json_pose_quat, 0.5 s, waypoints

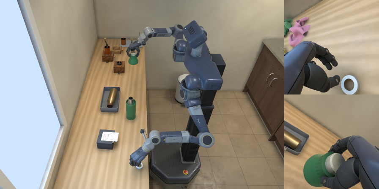R 438 -350 363, 0 0 -100, 100 -8 0, 50, tips 15 15 124, 24 80 126, 6 80 126, -10 43 56, -22 42 51. L 403 465 77, 1 1 -100, -87 -49 -1, 19, tips 15 -30 125, 24 -64 125, 6 -64 126, -10 -40 66, -21 -39 60. Base. Camera 416 1204 1346, -3 -74 -67, -100 1 3
{"right": {"position": [0.438, -0.350, 0.363], "rotation": [0.000, 0.736, 0.677, 0.000], "gripper": 0.050, "thumb": [0.015, 0.015, 0.124], "index": [0.024, 0.080, 0.126], "middle": [0.006, 0.080, 0.126], "ring": [-0.010, 0.043, 0.056], "little": [-0.022, 0.042, 0.051]}, "left": {"position": [0.403, 0.465, 0.077], "rotation": [0.005, -0.864, 0.504, -0.003], "gripper": 0.019, "thumb": [0.015, -0.030, 0.125], "index": [0.024, -0.064, 0.125], "middle": [0.006, -0.064, 0.126], "ring": [-0.010, -0.040, 0.066], "little": [-0.021, -0.039, 0.060]}, "base": [0.000, 0.000, 0.000]}

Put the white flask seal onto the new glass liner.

{"right": {"position": [0.439, -0.349, 0.363], "gripper": 0.035, "thumb": [0.018, 0.056, 0.110], "index": [0.022, 0.058, 0.121], "middle": [0.006, 0.060, 0.120]}, "left": {"position": [0.396, 0.463, 0.077], "rotation": [0.003, -0.863, 0.505, -0.001], "little": [-0.021, -0.039, 0.059]}}
